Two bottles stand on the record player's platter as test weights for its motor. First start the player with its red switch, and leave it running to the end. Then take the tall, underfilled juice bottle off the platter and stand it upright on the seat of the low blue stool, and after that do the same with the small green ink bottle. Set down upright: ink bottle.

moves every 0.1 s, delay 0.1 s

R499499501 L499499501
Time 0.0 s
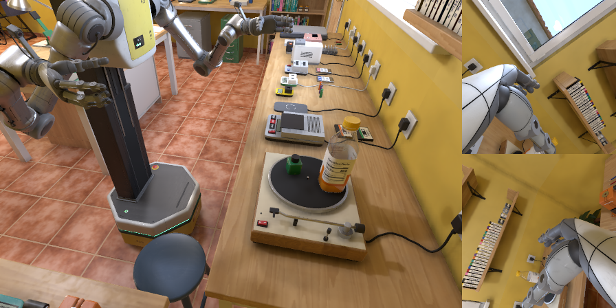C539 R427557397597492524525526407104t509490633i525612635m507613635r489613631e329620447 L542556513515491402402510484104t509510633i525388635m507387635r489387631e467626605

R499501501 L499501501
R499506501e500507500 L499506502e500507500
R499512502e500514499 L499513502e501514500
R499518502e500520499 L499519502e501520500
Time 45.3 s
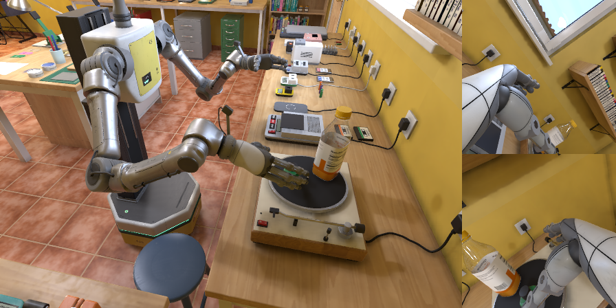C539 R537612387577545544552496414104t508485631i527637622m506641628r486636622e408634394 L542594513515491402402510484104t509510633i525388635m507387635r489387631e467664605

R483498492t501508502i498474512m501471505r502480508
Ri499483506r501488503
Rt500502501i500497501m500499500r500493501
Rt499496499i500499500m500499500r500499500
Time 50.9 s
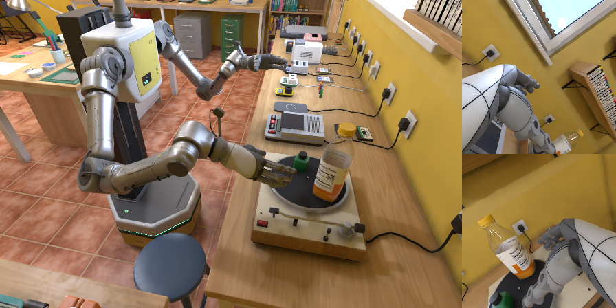C539 R532612384577545544551496414099t509493634i525609635m507609636r489609631e404634393 L542594513515491402402510484104t509510633i525388635m507387635r489387631e467664605

hold
hold
hold
hold
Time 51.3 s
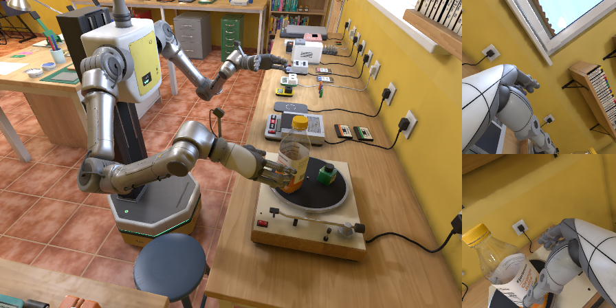C539 R532612384577545544551496414099t509493634i525609635m507609636r489609631e404634393 L542594513515491402402510484104t509510633i525388635m507387635r489387631e467664605

hold
hold
hold
Rt500499500i500501500m500502500r500502500
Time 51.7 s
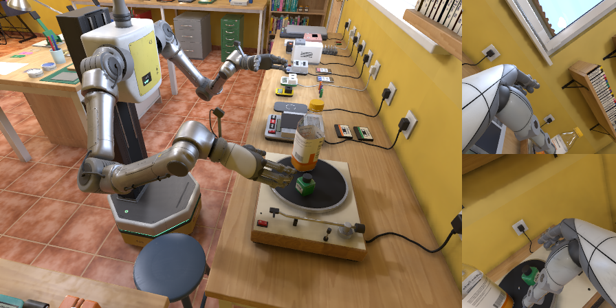C539 R532612384577545544551496414099t509493634i525609635m507609636r489609631e404634393 L542594513515491402402510484104t509510633i525388635m507387635r489387631e467664605

Rt499495499i500505499m500505499r500505500
Rt499492497i500508497m500508497r500508498
Rt499490495i500509495m500510495r500510495
Rt499489494i500510494m500511494r500509494
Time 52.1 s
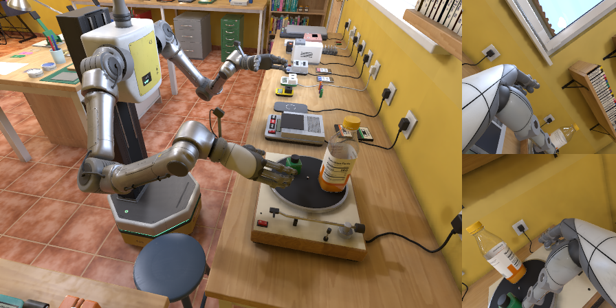C539 R532612384577545544551496414104t508485631i525616633m507617633r489617629e404634393 L542594513515491402402510484104t509510633i525388635m507387635r489387631e467664605

Rt499489495i500511493m500511493r500509494
Rt499488495i500512492m500511492r500509494
Rt499489491i500511491m500511491r500509493
Rt499488490i500511490m499511491r500513490
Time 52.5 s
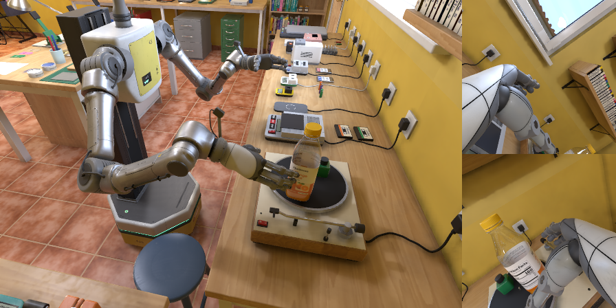C539 R532612384577545544551496414104t507473625i525629625m507629625r488628622e404634393 L542594513515491402402510484104t509510633i525388635m507387635r489387631e467664605

Rt499491491i500511490m499511490r500513488
Ri500509492m500508492r500510490
Rt500497497
hold
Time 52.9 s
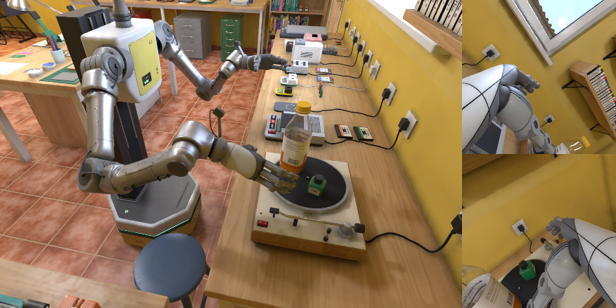C539 R532612384577545544551496414104t506462615i525642613m506642613r488642609e404634393 L542594513515491402402510484104t509510633i525388635m507387635r489387631e467664605

hold
hold
hold
hold
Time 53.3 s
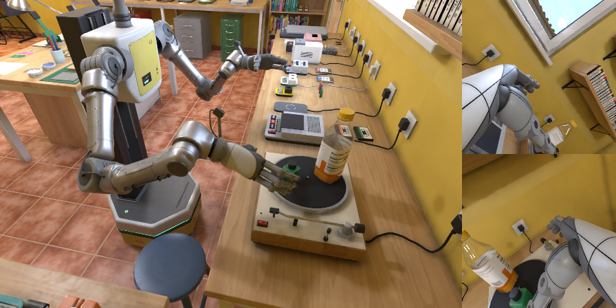C539 R532612384577545544551496414104t506462615i525643612m507643612r488643608e404634393 L542594513515491402402510484104t509510633i525388635m507387635r489387631e467664605

hold
hold
hold
hold
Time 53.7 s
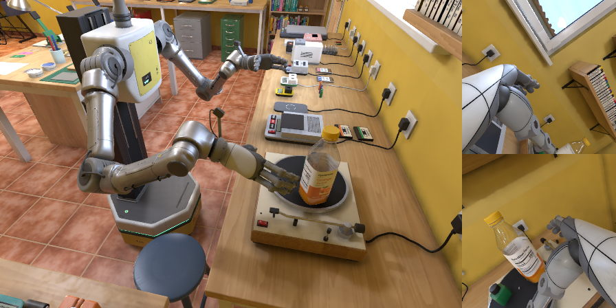C539 R532612384577545544551496414104t506462615i525643612m507643612r488643608e404634393 L542594513515491402402510484104t509510633i525388635m507387635r489387631e467664605

hold
hold
hold
hold
